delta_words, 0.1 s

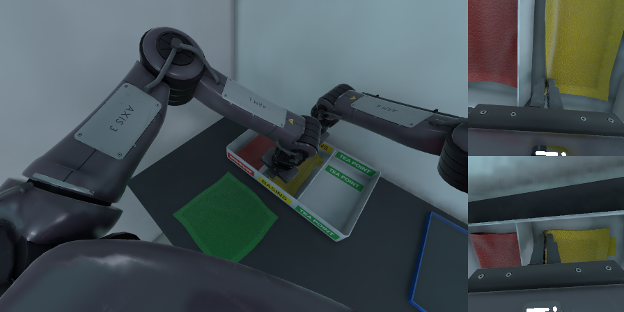R 288 548 497, 1 95 32, 70 22 -68, 3. L 140 551 341, -3 96 27, 70 21 -68, 5. Base. Camera 1407, 0 79 61, 100 0 0

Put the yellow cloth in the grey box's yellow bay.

R left 7 down 8 away 6 tipaway 1 tipleft 1 open 13 L left 7 down 8 away 6 tipaway 1 tipleft 1 open 11 B500500500
